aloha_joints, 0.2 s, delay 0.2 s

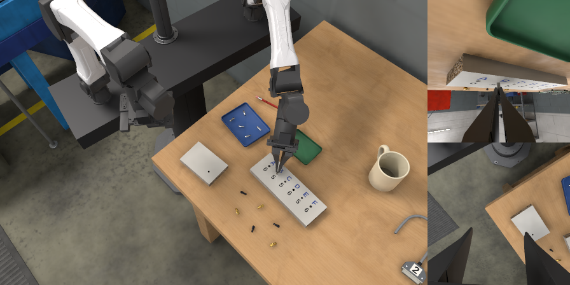R joints 11 9 84 88 90 40, 323 -220 205, -1 0 -100, 48 88 0, 75. L joints 26 47 79 4 75 -11, 583 3 37, 54 -56 -63, 70 71 -2, 4. Camera 905 -353 1024, -44 22 -87, 55 83 -6
[0.455, 0.815, 1.386, 0.075, 1.304, -0.191, 0.05, 0.189, 0.159, 1.458, 1.533, 1.567, 0.694, 1.00]

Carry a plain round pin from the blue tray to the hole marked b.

[0.443, 0.780, 1.549, -0.165, 1.275, -0.163, 0.00, 0.189, 0.159, 1.458, 1.533, 1.567, 0.694, 1.00]
